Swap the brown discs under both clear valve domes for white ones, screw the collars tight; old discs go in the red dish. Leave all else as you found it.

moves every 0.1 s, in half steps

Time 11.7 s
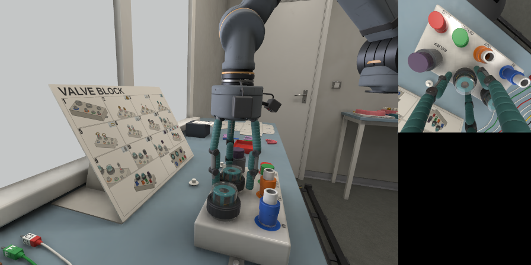C513 R519546351500600500581500441066e557429358

R500500500502618500500
R500500498502618500500
R500500498502618500500
R500500500500618500500
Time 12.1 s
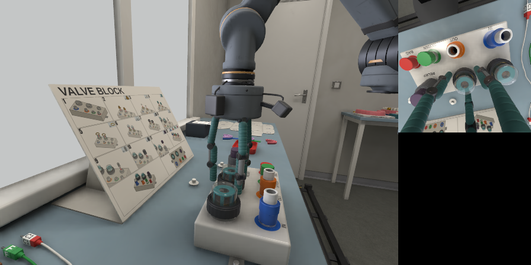C513 R519546351500600500507500400066e556428357

R500500502500618500500
R500500502500618500500
R500500498502616500500
R500500498502616500500
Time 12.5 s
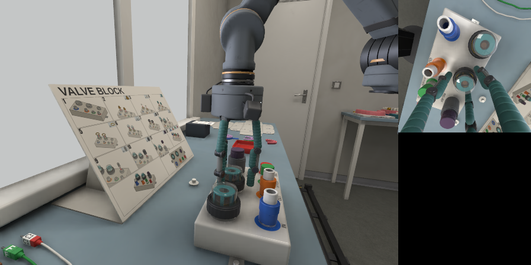C513 R519546352500600500428500431066e556427356

R500500500502618500500e500500498
R500500500500618500500
R500500502500618500500
R500498500502610500500
